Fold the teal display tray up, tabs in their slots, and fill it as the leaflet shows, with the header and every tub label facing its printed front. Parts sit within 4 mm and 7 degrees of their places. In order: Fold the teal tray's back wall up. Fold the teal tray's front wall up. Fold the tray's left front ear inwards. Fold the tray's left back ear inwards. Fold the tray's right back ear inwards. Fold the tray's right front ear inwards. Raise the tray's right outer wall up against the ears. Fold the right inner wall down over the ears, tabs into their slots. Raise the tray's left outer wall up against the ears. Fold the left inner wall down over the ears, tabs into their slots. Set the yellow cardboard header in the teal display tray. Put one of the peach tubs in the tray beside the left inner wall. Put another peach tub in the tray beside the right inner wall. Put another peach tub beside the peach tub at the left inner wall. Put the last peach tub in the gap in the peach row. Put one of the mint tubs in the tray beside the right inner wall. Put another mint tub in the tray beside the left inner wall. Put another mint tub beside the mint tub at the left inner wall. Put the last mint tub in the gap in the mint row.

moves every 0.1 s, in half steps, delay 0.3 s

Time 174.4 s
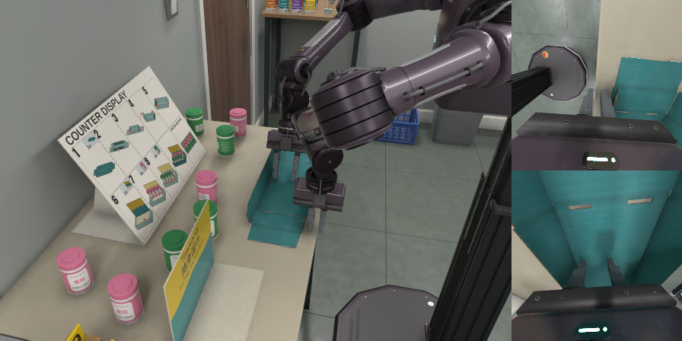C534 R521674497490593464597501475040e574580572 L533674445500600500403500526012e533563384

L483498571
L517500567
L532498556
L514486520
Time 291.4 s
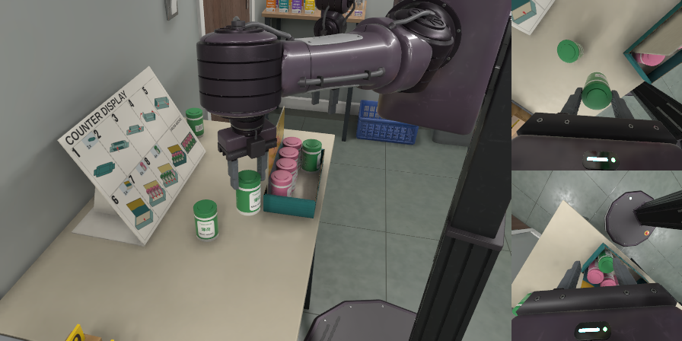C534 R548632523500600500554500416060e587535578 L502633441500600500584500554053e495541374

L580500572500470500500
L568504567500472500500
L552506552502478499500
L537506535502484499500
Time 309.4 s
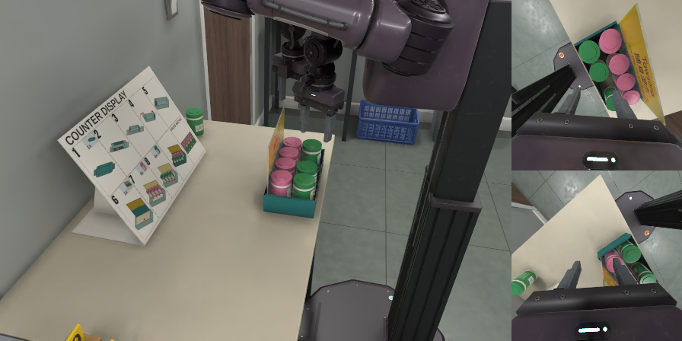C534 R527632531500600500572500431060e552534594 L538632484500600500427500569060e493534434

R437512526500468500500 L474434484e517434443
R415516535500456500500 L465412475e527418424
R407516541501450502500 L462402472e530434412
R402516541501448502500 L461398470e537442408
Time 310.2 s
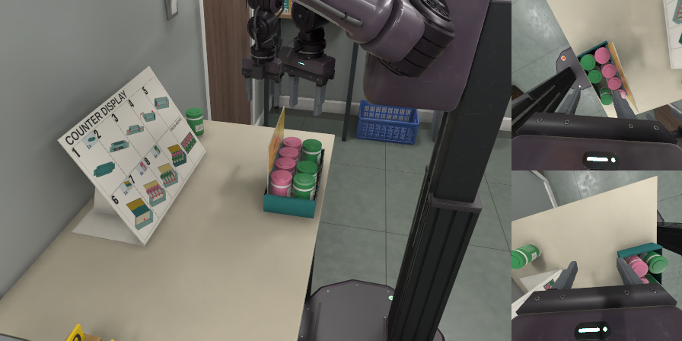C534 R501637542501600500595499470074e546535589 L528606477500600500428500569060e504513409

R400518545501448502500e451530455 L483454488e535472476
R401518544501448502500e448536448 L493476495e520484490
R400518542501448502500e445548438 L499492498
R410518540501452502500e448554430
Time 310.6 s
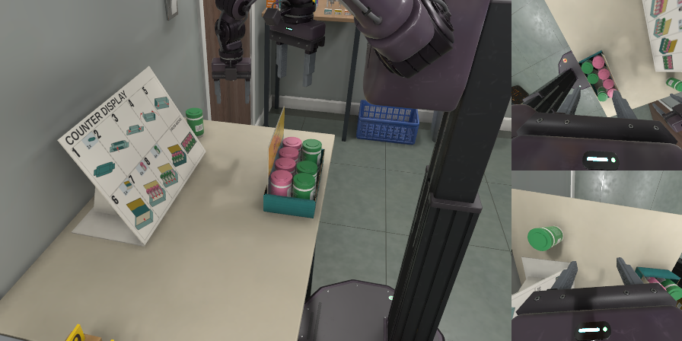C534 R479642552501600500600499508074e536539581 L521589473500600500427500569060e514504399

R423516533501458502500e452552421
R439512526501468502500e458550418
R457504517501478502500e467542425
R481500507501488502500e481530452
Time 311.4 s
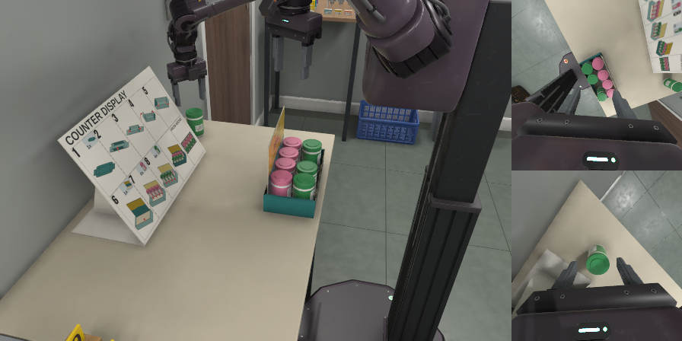C534 R449647565500600500583500556074e521554557 L520587473500600500427500569060e515503398

R504498500 L502498499
R512508492500498500500
R523524478498496501500
R524536477498496501500
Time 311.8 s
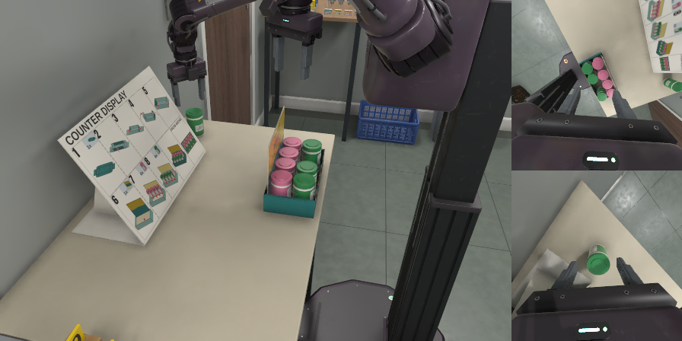C534 R449648565500600500583500556074e521554557 L520588473500600500427500569060e515503398

R515540490500498500500e497534490
R507534496500500500472e492540479
R504522498500500500500
R504510500
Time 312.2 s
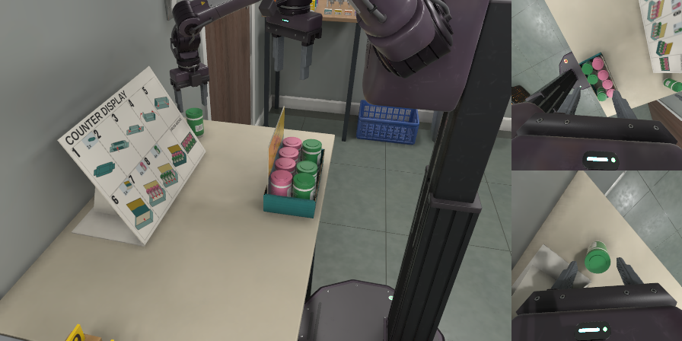C534 R452654562500600500581500558074e523557560 L520587473500600500427500569060e515503398

hold
hold
hold
hold
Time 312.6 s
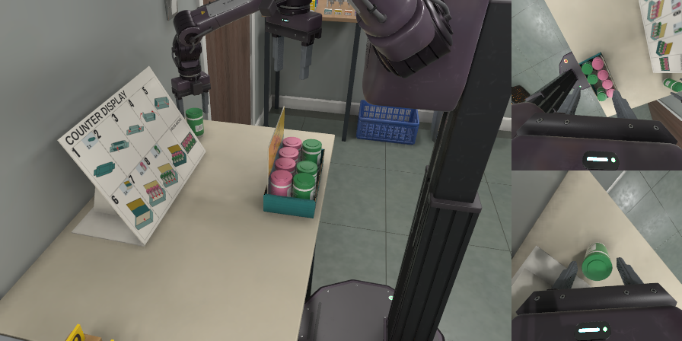C534 R452658562500600500581500558067e522560559 L520587473500600500427500569060e515503398

hold
hold
R505496497500500500504
R505494497
R505484497
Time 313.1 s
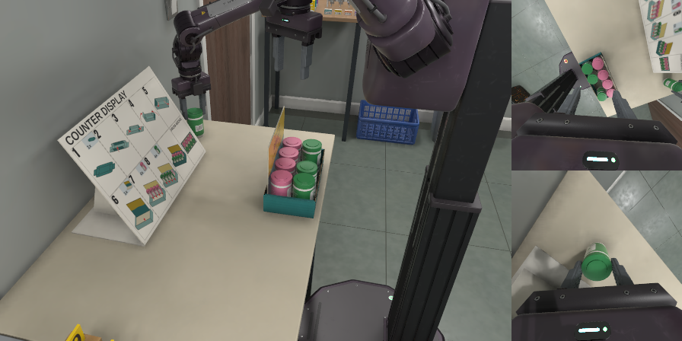C534 R452658562500600500581500558053e522560559 L520587473500600500427500569060e515503398

R504470500
R505450502
R512438501500496500500
R541448498500470500500e525462555
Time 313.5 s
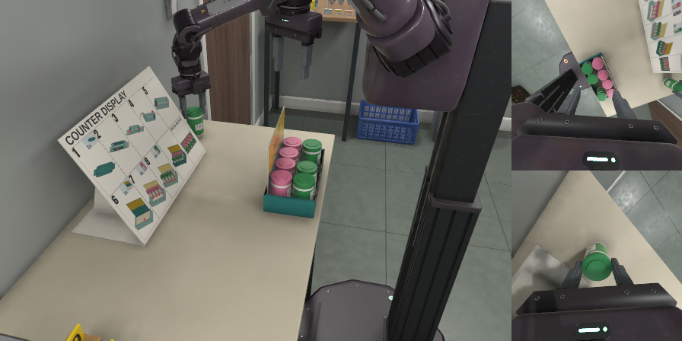C534 R452655562500600500581500558053e522558560 L520587473500600500427500569060e515503398

R571466494500440500500e543470579
R587472495500424500500e553462581
R595472494499418498500e554466569
R598468487499416498500
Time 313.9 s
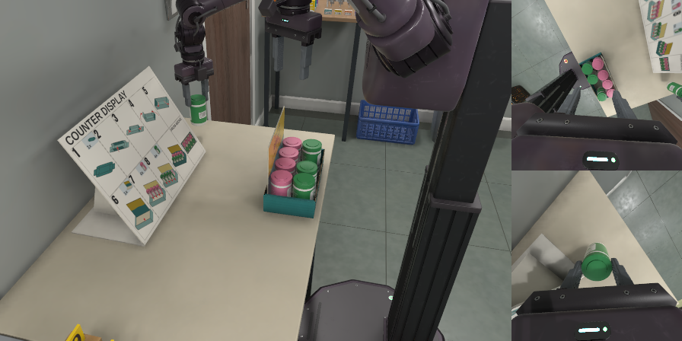C534 R459645561500600500566500575053e529549573 L520587473500600500427500569060e515503398

R599468483500414500500
R601468479500414500500
R604468476499414498500
R606466470499414498500
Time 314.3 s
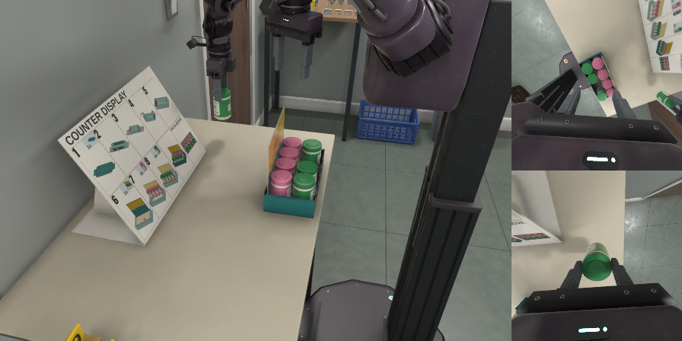C534 R480639559499600500508500600053e543541588 L520587473500600500427500569060e515503398

R605466464501414497500e547474524
R604468453501416497500e539474516
R602470441499416498500e528476506
R596476428499418498500
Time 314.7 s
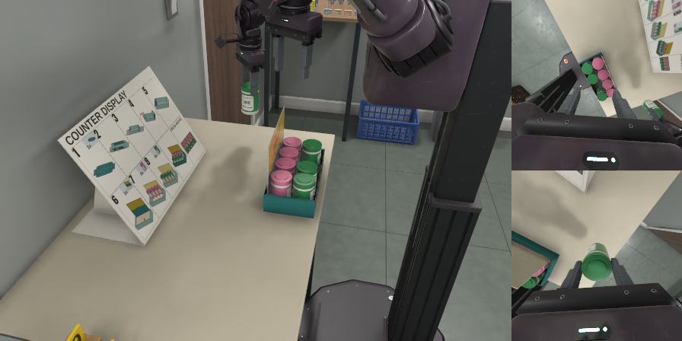C534 R502632553499600500446499584053e556535596 L520587473500600500427500569060e515503398

R586482417501420497500
R576490405501422497500 L501500497
R564496395499424498500
R552506388499428498500e411478423
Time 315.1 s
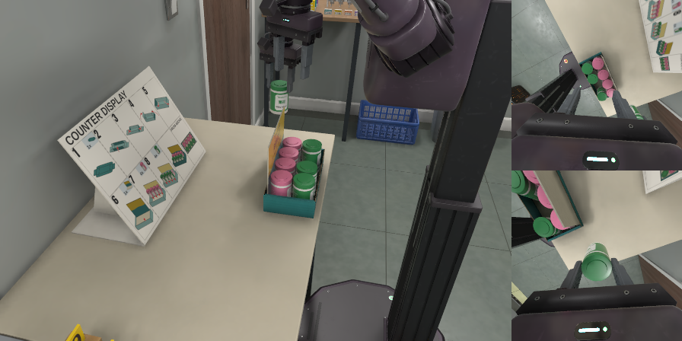C534 R523626538499600500407499536053e559530596 L521587473500600500427500569060e515503398

R540514382499430498500
R529518388500436500500
R523520397498444501500
R515518417497456499500
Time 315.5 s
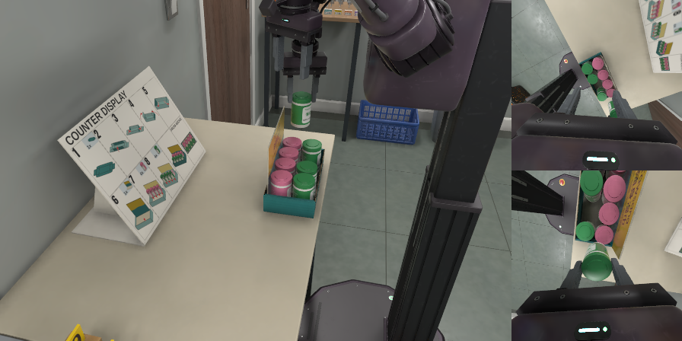C534 R534628515500600500402500481053e540526580 L520587473500600500427500569060e515503399

R510514439500470500500
R506508466500482500500
R504502489
hold
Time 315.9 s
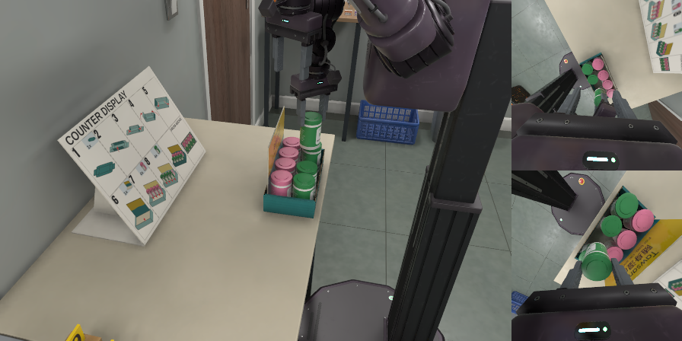C534 R537632497500600501414500449053e527528560 L520587472500600500427500569060e515503398

hold
hold
hold
R501532502
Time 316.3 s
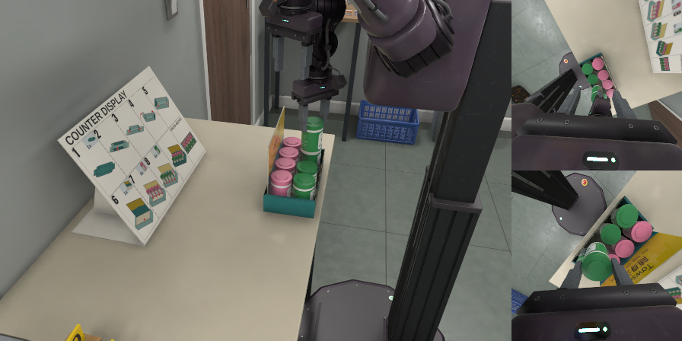C534 R538632495500600500416500446053e526528559 L520587473500600500427500569060e515503398

R502566504
R502580504498498501500
R501580502e484548481
R501568502e488542484
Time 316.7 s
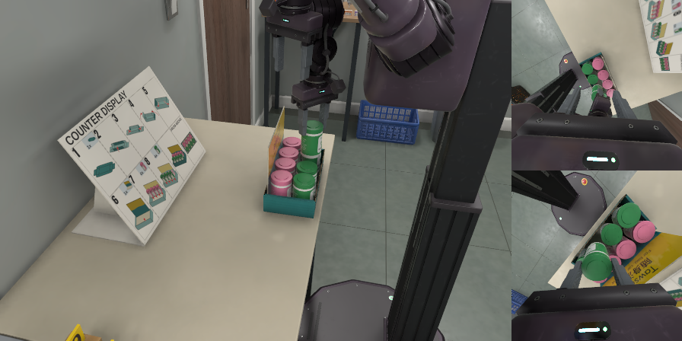C534 R538639496500600500416501447053e524533557 L520587472500600500427500569060e515503398

R501550502
R501532502
R502518499501500502510
R502508499500500500507
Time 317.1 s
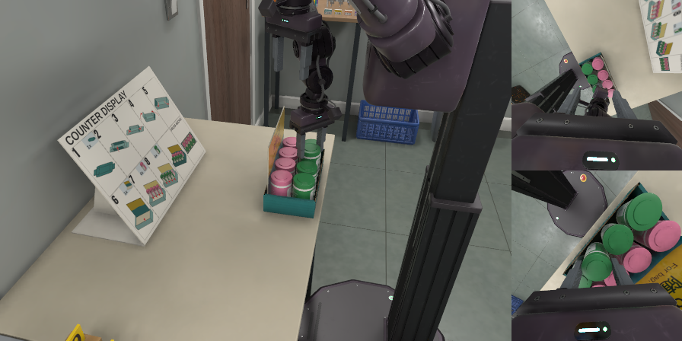C534 R537655496500600500416500446053e521543554 L520587473500600500427500569060e515504398

hold
hold
hold
hold
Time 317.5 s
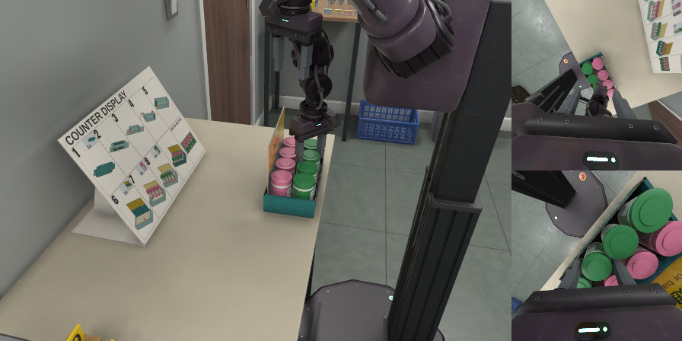C534 R537657496500600500416500446060e521545554 L520587472500600500427500569060e515504398

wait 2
R503480501
R504458500
R506444499
R505434502500500500530
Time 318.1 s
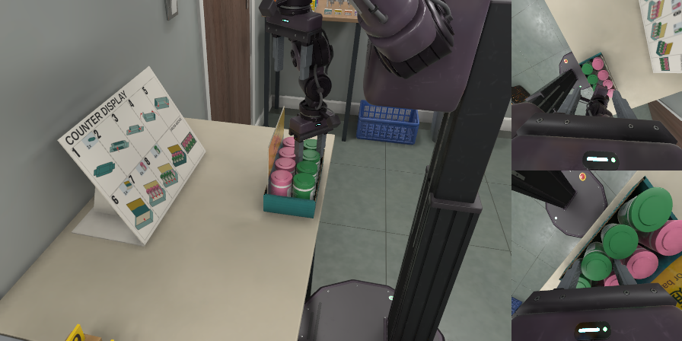C534 R537656496500600500416500446060e521544554 L520587473500600500427500569060e515504398

R496418515
R486406531
R481402538
R480404541
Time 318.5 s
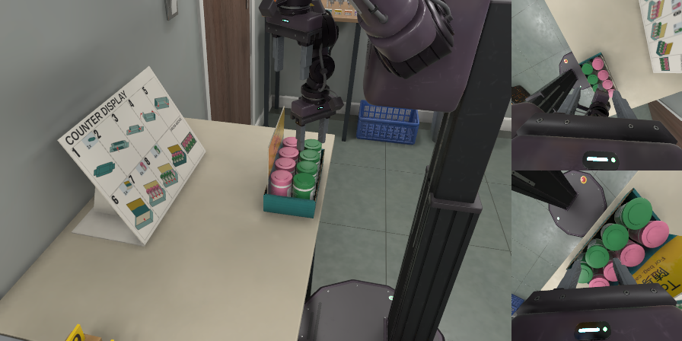C534 R537641497500600500416500446060e525534559 L520587472500600500427500569060e515504398

R478404542
R479404539e568450553
R480410537e567454541
R482420531e555468531
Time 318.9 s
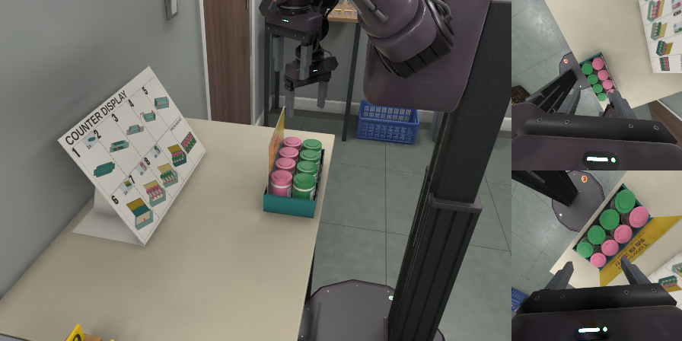C534 R532620506500600499416499446090e538521573 L520587473500600500427500569060e515504398

R486438525
R491456518
R495478509
hold
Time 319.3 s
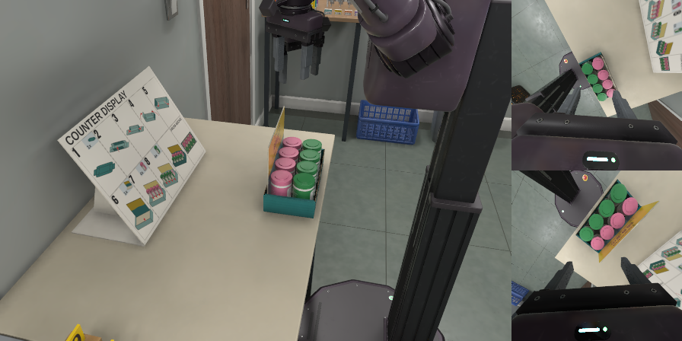C534 R528603513500600499416499446090e551513581 L520587473500600500427500569060e515503398

hold
hold
hold
hold
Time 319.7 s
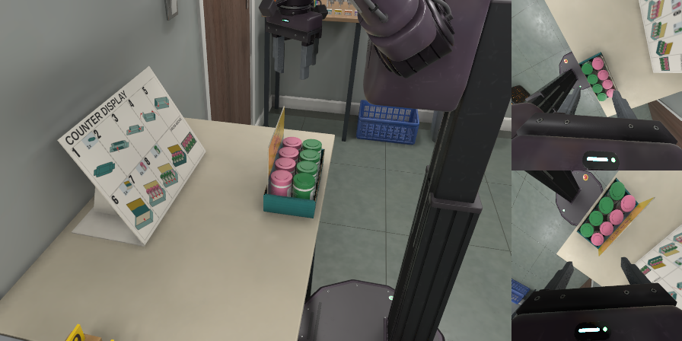C534 R527600514500600500416500446090e552512582 L520587473500600500427500569060e515503398

hold
hold
R502498499
hold
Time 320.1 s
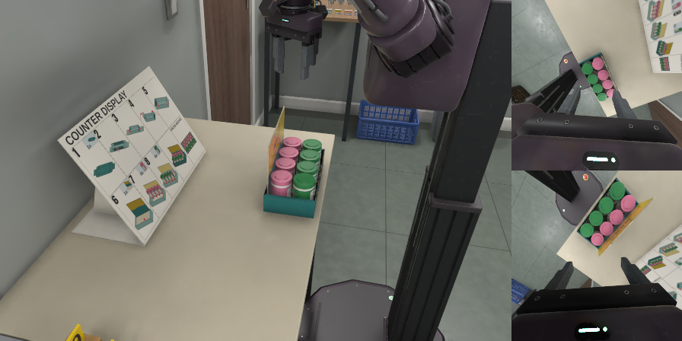C534 R527600514500600500416500446090e552512582 L520587473500600500427500569060e515503398

hold
hold
hold
hold
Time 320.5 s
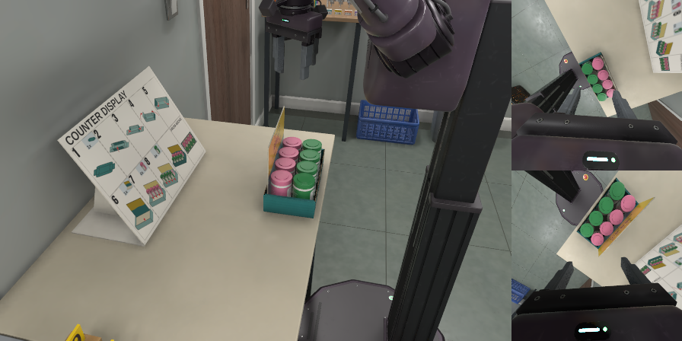C534 R527600514500600500416500446090e552512582 L520587473500600500427500569060e515503398

done
